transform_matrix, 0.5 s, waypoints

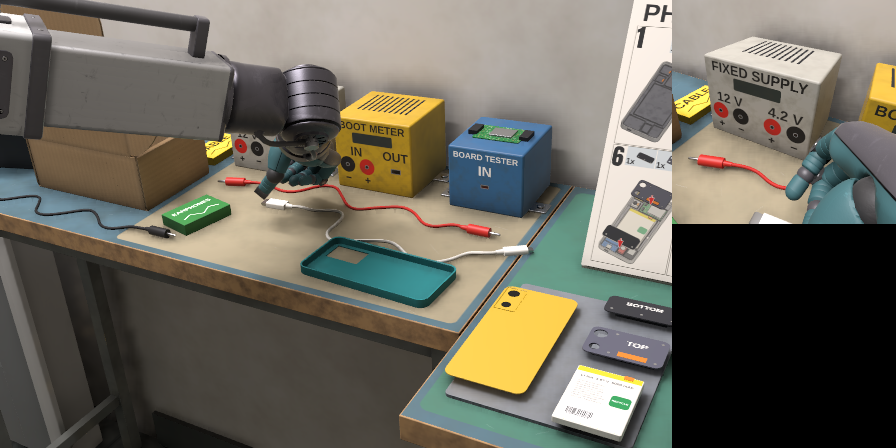R 632 -226 38, -5 54 -84, 100 9 0, 9, tips 17 27 104, 18 67 105, 6 36 87, -8 31 78, -18 32 70. Base. Camera -192 -838 505, 75 48 -46, 50 -86 -8
matrix: -0.077 0.996 -0.048 0.632 0.836 0.090 0.541 -0.226 0.543 0.001 -0.840 0.038; gripper: 0.009; thumb: 0.017 0.027 0.104; index: 0.018 0.067 0.105; middle: 0.006 0.036 0.087; ring: -0.008 0.031 0.078; little: -0.018 0.032 0.070
base: 0.000 0.000 0.000

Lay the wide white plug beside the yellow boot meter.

matrix: -0.062 0.998 -0.033 0.642 0.839 0.070 0.539 -0.232 0.540 0.005 -0.841 0.024; gripper: 0.010; index: 0.018 0.068 0.105; little: -0.018 0.032 0.071
